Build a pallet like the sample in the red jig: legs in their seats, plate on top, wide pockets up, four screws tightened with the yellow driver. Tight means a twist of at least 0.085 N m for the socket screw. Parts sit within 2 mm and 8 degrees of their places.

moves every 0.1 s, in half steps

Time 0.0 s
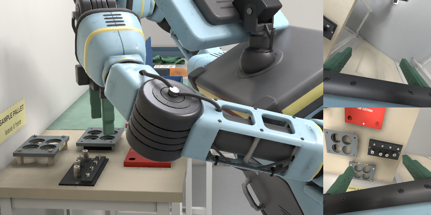C516 R457575568501600499531499405110e510535621 L470580487500600500531500405110e500558424

hold
B495498497
B483494489
B469489480
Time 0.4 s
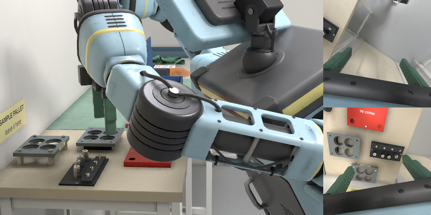C516 R461575573501600500529499404110e514535624 L473580492501600501529500404110e502558427

B457485473
B453483471
B456484473
B467488480
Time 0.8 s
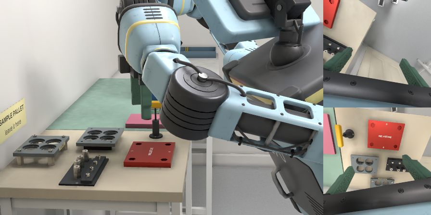C516 R486575596500600499521499402110e540535641 L490579514500600500521500402110e512558446

B483494489
B496497496
B501496496
B501492492
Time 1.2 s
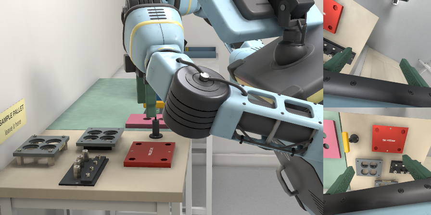C516 R488575599501600500519499402110e547535646 L491580517500600500519500402110e514558451

B499486486
B497481482
B495477479
B495474475
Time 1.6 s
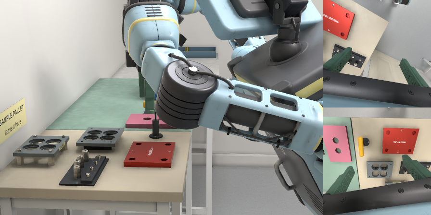C516 R493575615501600499514499401110e553535656 L491580533500600500513500401110e510558463

B495471472
B494468469
B494466468
B494464466
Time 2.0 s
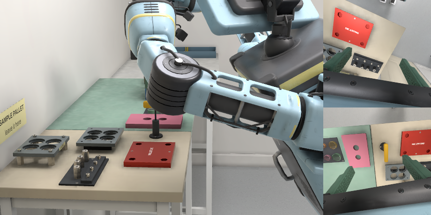C516 R502575639500600499504499400110e566535673 L493580557500600500504500400110e505558485

B494463465
B494463464
B494463465
B493464465
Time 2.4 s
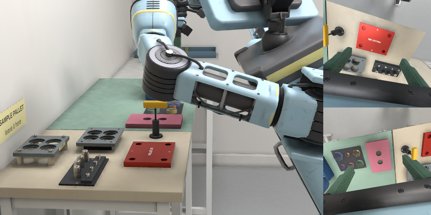C516 R515575665500600499494499400110e582535692 L497580585500600500493500400110e502558512

B494465467
B494467469
B495470471
B496473473
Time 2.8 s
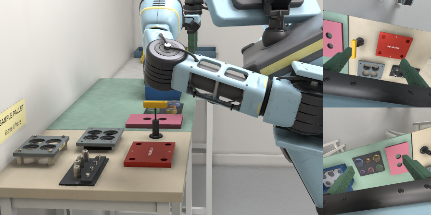C516 R529575687500600499484499401110e599535708 L504580609500600500484500401110e502558536

B496476477
B497480481
B498484485
B498488489
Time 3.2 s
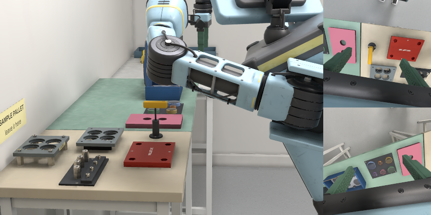C516 R538575699500600499479499402110e610535717 L509580622500600500478500402110e503558551

B499493493
hold
hold
L496502495500500500460
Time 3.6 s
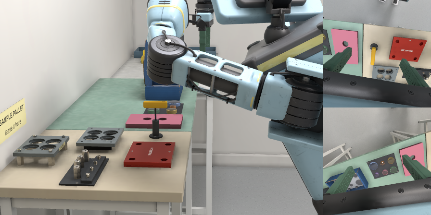C516 R540575700500600499478499402110e612535718 L509580623500600500478500403109e503558554

L486504484500500500460e494492476
L474510466500502500460e487486451
L455516444500502500460e483480424
L440522426500502500460e485474408
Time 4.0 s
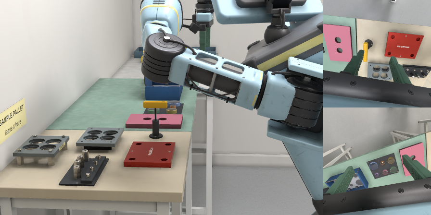C516 R540575700500600499478499402110e612535718 L502583614500600500477500403052e501555545

L433524420500504500466e491472403
L433522420e498472409
L435524420500502500500e497494416
L434522418500502500500e496512423
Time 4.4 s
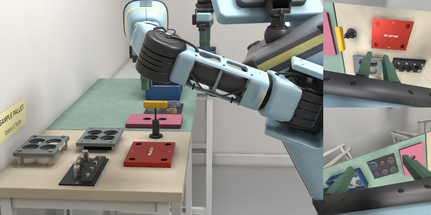C516 R540575700500600499478499402110e612535718 L488588597500600500474500403025e499551525

L432526419500504500500e495526430
L433524420e499522435
L435524420500502500500
L435524420500502500500
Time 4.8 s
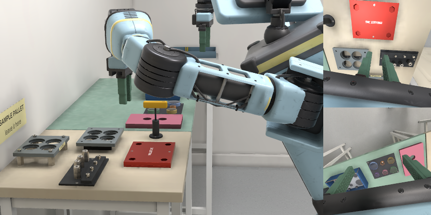C516 R540575700500600499478499402110e612535718 L473593579500600501472501404025e499556510

L434526418498504501500
L434526418
L435526420500502500500
L435526420500502500500e508516464
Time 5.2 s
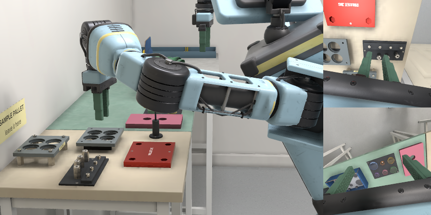C516 R540575700500600499478499402110e612535718 L459599562500600501470501405025e500561500

L436530421498504501500e508510470
L439538424
L450556437500502500500
L461574452500502500500
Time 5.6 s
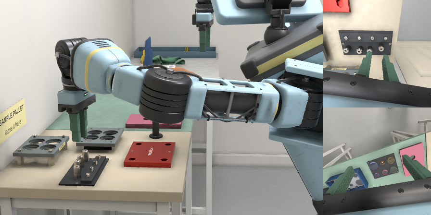C516 R540575700500600499478499402110e612535718 L448607548501600500468500405025e501566494

L477572473
L491556489499502503500
L497530499
hold
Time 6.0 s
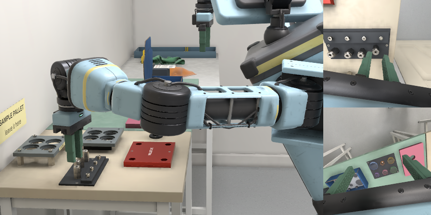C516 R540575700500600499478499402110e612535718 L445619544500600500467500406025e501572492

hold
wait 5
L502510504
L502520505
L502530504
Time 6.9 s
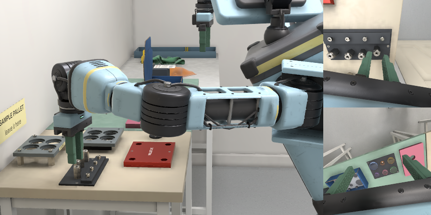C516 R540575700500600499478499402110e612535718 L445621545500600500467500406025e501573492

L501532502502500499500
L502530499e499508498
L500524500e498506501
L500514500e500500500
